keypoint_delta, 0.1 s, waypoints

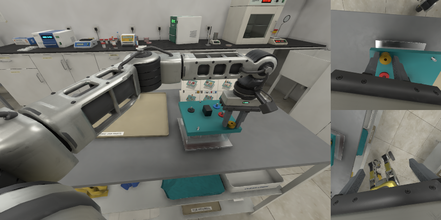R 361 90 40, 0 100 0, 68 0 -73, 110. L 236 314 321, 0 100 -1, -100 0 7, 33. Base. Camera 450, 0 62 78, 100 0 0

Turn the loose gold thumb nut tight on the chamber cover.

R499500501500500499500500499 L500499500510500465491500535 B500500500
